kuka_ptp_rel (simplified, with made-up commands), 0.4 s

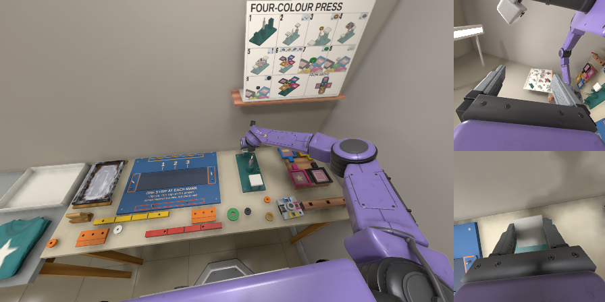R joints 88 33 68 73 55 55 41, 687 -208 909, 49 -1 -87, -2 -100 0, 55. L joints 152 126 84 138 16 -74 80, 214 253 1434, 14 -97 20, 0 -20 -98, 94. Torso joints 827. Base. Head -8 49. Camera 127 -11 1540, 65 -10 -75, -15 -99 0

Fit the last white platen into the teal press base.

R: PTP_REL {A1 0.06, A2 0.15, A3 -0.06, A4 0.33, A5 -0.34, A6 -0.06, A7 0.42}
R: GRIP(65.9)
L: PTP_REL {A1 0.03, A2 0.06, A3 0.10, A4 0.04, A5 0.04, A6 -0.03, A7 0.09}
